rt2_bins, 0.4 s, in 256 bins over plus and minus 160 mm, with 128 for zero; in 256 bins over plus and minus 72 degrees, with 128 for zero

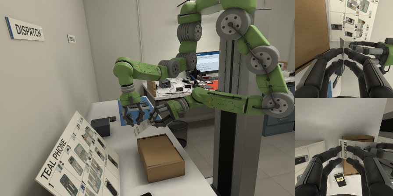R 490 82 976, -9 -1 -100, -100 0 9, 9, tips 18 -12 147, 18 14 147, -18 14 147, -18 -14 147. L 407 90 968, 94 -1 -34, 34 0 94, 0, tips 18 6 147, 18 -7 146, -18 -6 147, -18 7 146. Base. Camera 572 847 1320, -18 -94 -29, -97 22 -8

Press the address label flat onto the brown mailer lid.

0 102 187 101 128 128 128 248 128 128 128 128 127 128 128 127 128 128 129 128 103 182 112 129 129 129 255 128 128 128 128 128 128 128 128 128 128 128 128 128 128 128
